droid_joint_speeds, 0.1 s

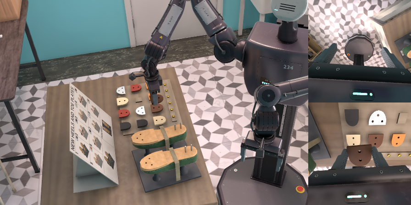R joints 22 141 -63 126 -40 22 -30, 199 -534 968, 0 0 -100, -79 -62 0, 58. L joints 130 9 -118 83 -75 42 160, 511 35 1109, 0 0 -100, 0 -100 0, 110. Torso joints 731. Base. Camera 1447 171 2241, -64 -36 -67, -43 90 -8

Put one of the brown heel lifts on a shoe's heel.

[0.59, -0.38, 0.67, 0.40, -1.01, -0.15, 0.46, 0.57, -0.01, 0.00, -0.01, -0.01, 0.01, -0.01, 0.00, 0.00, 0.005, 0.000, 0.000, 0.00]
